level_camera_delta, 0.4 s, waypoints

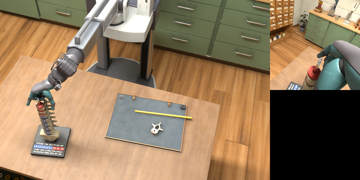R -387 1290 866, -9 92 -39, -99 -6 11, 62, tips 16 -8 122, 15 103 119, 7 36 86, -9 31 78, -18 32 70. Base. Camera 1615, 2 80 60, 100 -3 0

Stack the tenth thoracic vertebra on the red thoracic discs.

R516478537500500500477t500517500i500486504m500500500r500500499l500500501 B500500500
